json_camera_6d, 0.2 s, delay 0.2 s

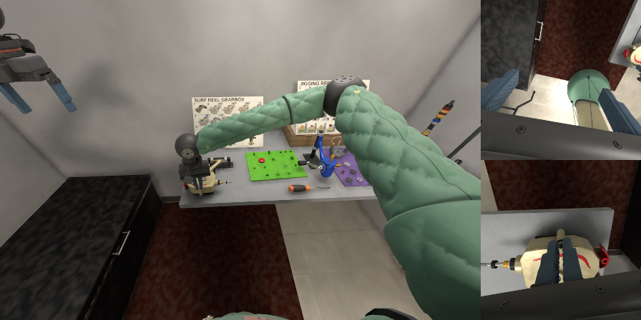R -174 110 690, 0 75 66, -97 16 -19, 7. L -533 -145 455, 0 75 66, 100 -4 5, 110. Base. Head -4 41. Camera 1424, 0 -75 -66
{"right": {"position": [-0.174, 0.110, 0.690], "rotation": [0.251, 0.639, -0.728, -0.968, 0.164, -0.190], "gripper": 0.007}, "left": {"position": [-0.533, -0.145, 0.455], "rotation": [-0.070, -0.657, 0.751, 0.998, -0.044, 0.055], "gripper": 0.110}, "base": [0.000, 0.000, 0.000], "head": [-0.070, 0.723]}

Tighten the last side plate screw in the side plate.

{"right": {"position": [-0.173, 0.111, 0.690], "rotation": [-0.590, 0.533, -0.606, -0.807, -0.390, 0.443], "gripper": 0.000}, "left": {"position": [-0.533, -0.146, 0.455], "rotation": [-0.070, -0.657, 0.750, 0.998, -0.045, 0.055], "gripper": 0.110}, "base": [0.000, 0.000, 0.000], "head": [-0.069, 0.724]}
